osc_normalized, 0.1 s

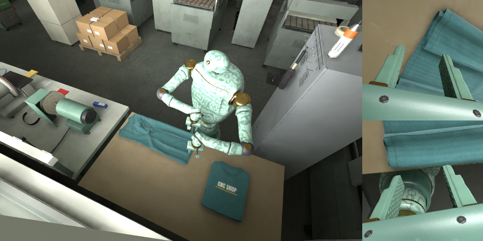R 301 49 146, 3 -5 -100, 56 -83 6, 54. L 436 200 142, 5 -6 -100, 61 -79 8, 48. Base. Camera 877 520 1283, -40 -42 -81, -74 67 2

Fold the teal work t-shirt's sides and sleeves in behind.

[-0.036, 0.066, 0.000, -0.010, -0.004, -0.053, 0.09, 0.020, -0.034, 0.007, 0.001, -0.004, -0.071, 0.07, 0.000, 0.000, 0.000]
